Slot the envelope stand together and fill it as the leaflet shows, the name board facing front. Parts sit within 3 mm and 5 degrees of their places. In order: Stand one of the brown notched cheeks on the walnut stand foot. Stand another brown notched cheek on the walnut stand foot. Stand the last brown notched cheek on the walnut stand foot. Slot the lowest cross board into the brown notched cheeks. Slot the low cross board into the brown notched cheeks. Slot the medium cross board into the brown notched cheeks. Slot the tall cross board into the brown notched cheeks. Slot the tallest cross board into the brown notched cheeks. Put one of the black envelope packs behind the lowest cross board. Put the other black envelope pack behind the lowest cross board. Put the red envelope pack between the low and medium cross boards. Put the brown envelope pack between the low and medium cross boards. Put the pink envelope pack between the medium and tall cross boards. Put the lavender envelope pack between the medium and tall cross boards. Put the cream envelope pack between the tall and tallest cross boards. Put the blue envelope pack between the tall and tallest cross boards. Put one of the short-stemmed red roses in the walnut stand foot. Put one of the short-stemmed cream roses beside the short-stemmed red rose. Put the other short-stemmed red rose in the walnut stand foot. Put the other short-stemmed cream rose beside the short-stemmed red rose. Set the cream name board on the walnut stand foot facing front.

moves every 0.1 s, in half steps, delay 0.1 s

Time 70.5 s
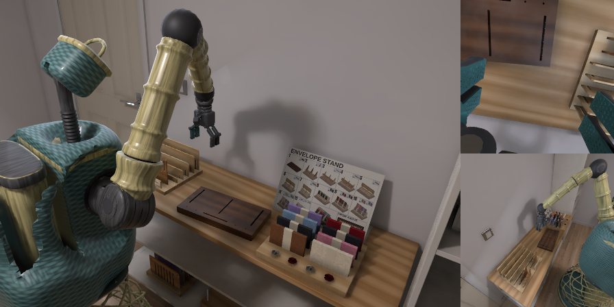C527 R477663604500600500425500567112e467533509

hold
R500494500
R500482500e500482500
R500464500e500464500
R498452501e499454498
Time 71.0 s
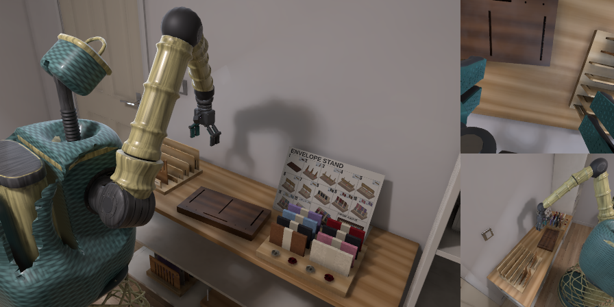C527 R477660604500600500425500567112e467532509

R498448501e498456496
R500452500e499458498
R500456500e502458499
R500460500e501458502
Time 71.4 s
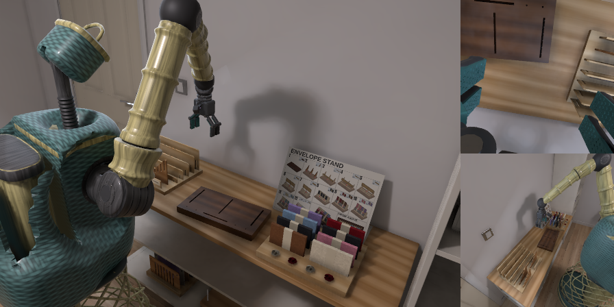C527 R477650604500600500425500567112e466522508

R500464500e500458504
R500474500e502464508
hold
hold
